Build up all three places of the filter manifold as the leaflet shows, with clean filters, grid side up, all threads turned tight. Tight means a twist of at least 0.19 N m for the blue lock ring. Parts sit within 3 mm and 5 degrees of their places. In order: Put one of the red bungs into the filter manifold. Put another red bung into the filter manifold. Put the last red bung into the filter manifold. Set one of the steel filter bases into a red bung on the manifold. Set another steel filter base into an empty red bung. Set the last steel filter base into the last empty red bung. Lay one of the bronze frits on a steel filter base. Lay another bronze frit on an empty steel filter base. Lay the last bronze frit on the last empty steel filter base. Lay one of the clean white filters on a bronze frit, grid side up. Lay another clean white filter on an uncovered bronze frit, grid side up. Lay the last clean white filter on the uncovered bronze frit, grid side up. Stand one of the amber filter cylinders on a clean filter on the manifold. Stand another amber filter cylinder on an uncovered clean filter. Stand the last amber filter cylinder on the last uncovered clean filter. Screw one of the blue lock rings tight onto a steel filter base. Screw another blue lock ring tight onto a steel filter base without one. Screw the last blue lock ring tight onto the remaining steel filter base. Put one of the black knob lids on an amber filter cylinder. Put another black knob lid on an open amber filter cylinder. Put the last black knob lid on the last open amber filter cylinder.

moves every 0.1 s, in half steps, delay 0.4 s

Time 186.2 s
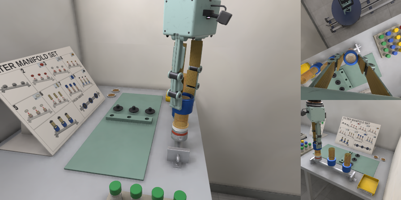C525 R523552362500600500433500426058e573363335

R500536500
R501532499
R500530500
R500528500
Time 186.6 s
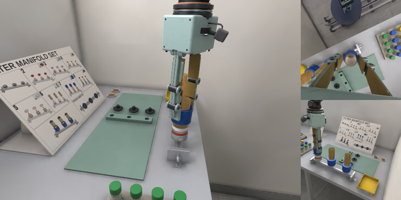C525 R523560362500600500433500426058e566368339

R500528500
R500520500
R500508500
R500502500
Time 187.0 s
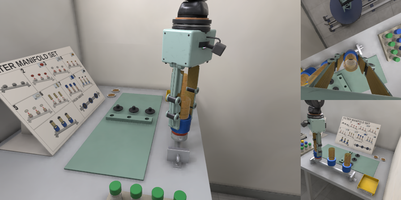C525 R523567362500600500433500426058e561373342

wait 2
R500502500500524500500
R500502500500548500500
R500502500500566500500
R500502500500576500500
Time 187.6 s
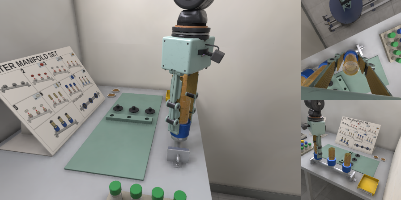C525 R523570362500600500433500426058e559374343

R500502500500582500500
R500502500500582500500
R500502500500582500500
R500502500500582500500
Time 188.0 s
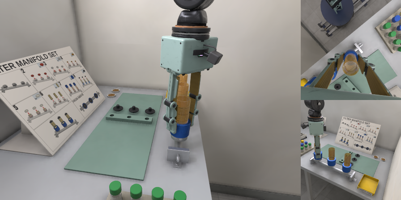C525 R523570362500600500411500455058e559374343

R500502500500582500500
R500502500500582500500
R500502500500582500500
R500502500500582500500
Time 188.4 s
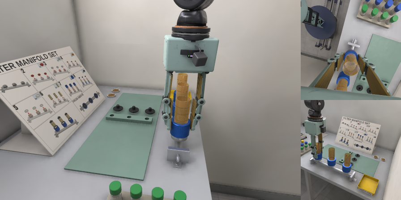C525 R523570362500600500401500514058e559374343

R500502500500582500500
R500502500500582500500
R500502500500582500500
R500502500500582500500
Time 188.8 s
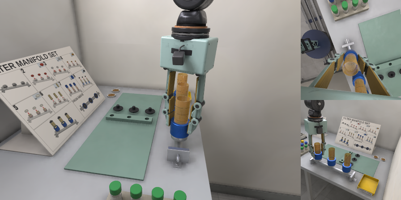C525 R523570362500600500427500569058e558374343

R500500500500582500500
R500500500500582500500
R500500500500582500500
R500500500500580500500
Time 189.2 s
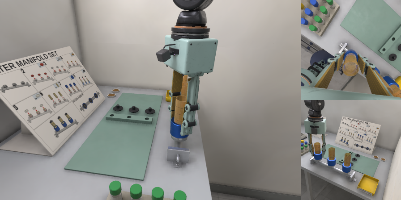C525 R523570362500600500480500598058e558374343

R500500500500580500500
R500500500500580500500
R500500500500580500500
R500500500501582501500
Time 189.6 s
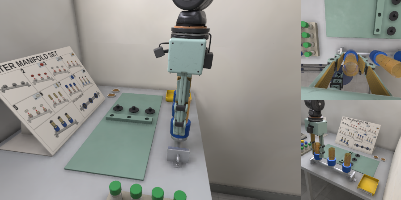C525 R523570362500600500540500592058e558374343

R500500500501582501500
R500500500500580500500
R500500500497580500500
R500500500497582500500
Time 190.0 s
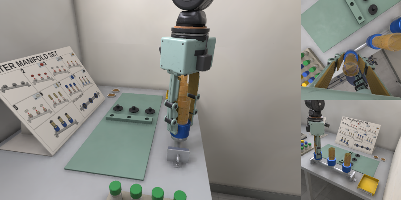C525 R523570362500600500585500553058e558374343

R500500500500582500500
R500500500501580499500
R500498500500580500500
R500498500500582500500
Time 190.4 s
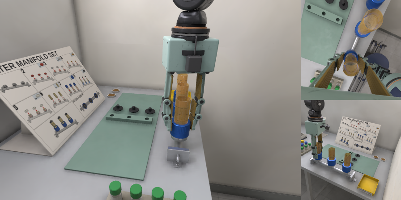C525 R523570362500600499600500494058e559375343

R500498500500582500500
R500498500500580500500
R500498500500580500500
R500498500500582500500
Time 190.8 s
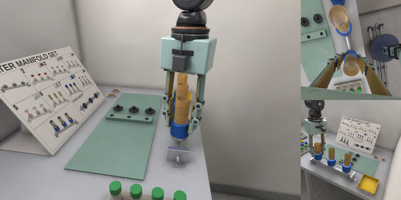C525 R523570362500600500579500438058e558375343

R500498500500582500500
R500498500500574500500
R500498500500560500500
R500498500500540500500
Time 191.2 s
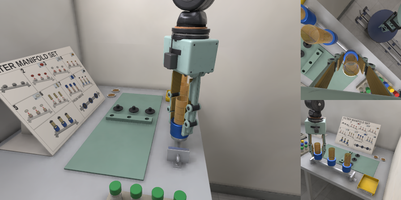C525 R523570362500600500529500404058e558375343

R500498500500520500500
hold
hold
R500498500500500500511
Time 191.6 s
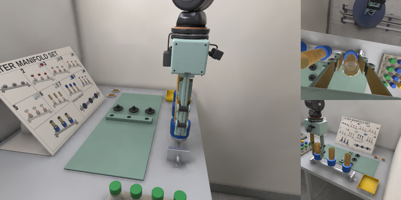C525 R523570362500600500479500402058e558375343

hold
hold
hold
hold
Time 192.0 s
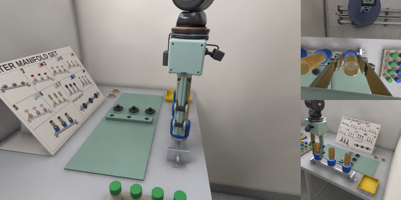C525 R523570362500600500474500403058e558375343

R500502500500488500500
R500504500500472500500
R500502500500450500500
R500500500500430500500
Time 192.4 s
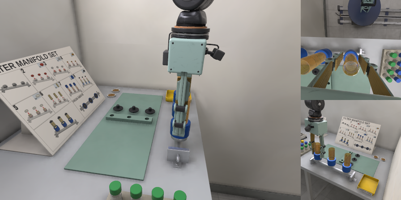C525 R523570362500600500474500403069e558374343

R500500500500422500500
R500500500500420500500
R500500500500420500500
R500500500500420500500
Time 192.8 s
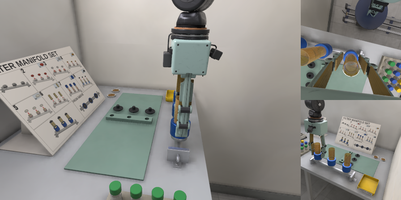C525 R523570362500600500509500400069e558375343

R500500500500420500500
R500500500500420500500
R500500500500420500500
R500500500500420500500
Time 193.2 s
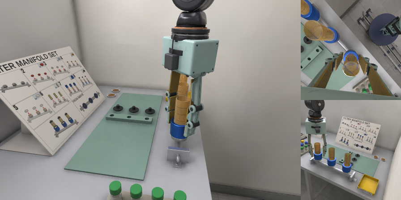C525 R523571362500600500564500423069e558375343

R500500500500422500500
R500500500500420500500
R500500500500420500500
R500500500500420500500
